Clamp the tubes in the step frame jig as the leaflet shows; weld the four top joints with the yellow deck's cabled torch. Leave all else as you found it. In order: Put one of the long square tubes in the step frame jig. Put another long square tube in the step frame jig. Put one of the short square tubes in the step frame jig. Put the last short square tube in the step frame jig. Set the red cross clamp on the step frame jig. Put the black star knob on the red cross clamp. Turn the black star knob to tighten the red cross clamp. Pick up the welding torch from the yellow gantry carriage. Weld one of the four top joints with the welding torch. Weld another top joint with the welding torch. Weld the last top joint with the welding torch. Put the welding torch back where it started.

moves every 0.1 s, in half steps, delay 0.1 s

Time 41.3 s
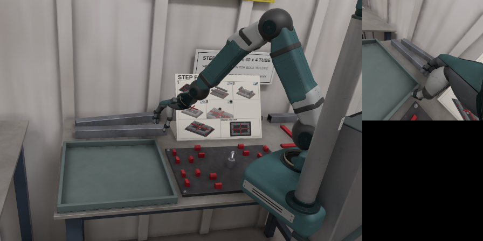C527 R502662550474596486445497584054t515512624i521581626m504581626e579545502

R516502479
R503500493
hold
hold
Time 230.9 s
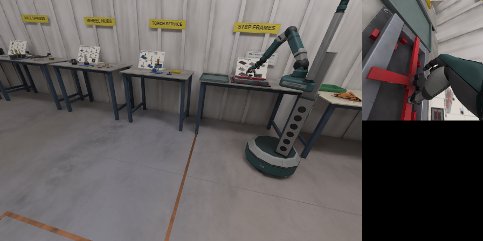C528 R728592751525593528426500567058t516497624i515596625m506544574e758473669

hold
Rt499505500i500495500
hold
Rt500505500i500495500
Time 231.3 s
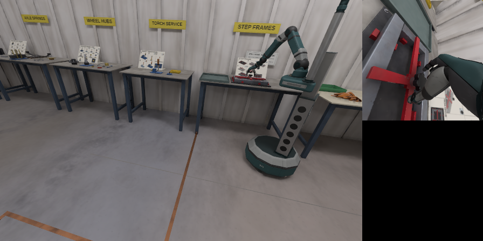C528 R728592751525593528426500567051t515501624i515591625m506544574e758473669

Rt500505500i500495500
Rt500505500i500495500
Rt500505500i500495500
Rt500504500i500495500
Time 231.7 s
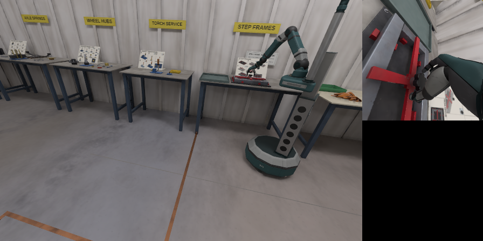C528 R728592751525593528426500567043t515507624i515585625m506544574e758473669

Rt500504500i500495500
Rt500504500i500495500
Rt500504500i500495500
Rt500504500i500495500
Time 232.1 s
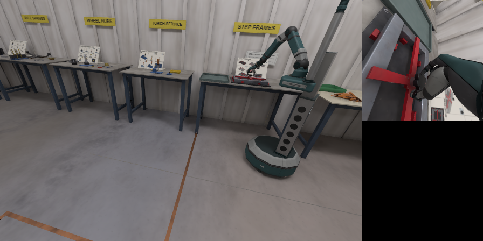C528 R728592751525593528426500567035t515512624i515579625m506544574e758473669

Rt500503500i500495500
Rt500504500i500495500
Rt500504500i500501500
Rt500504500i500501500
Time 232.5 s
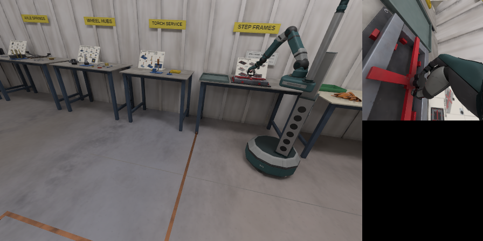C528 R727592752525593528426500567030t515516624i515578625m506544574e758473669

Rt500504500
Rt500504500
Rt500504500
Rt500504500
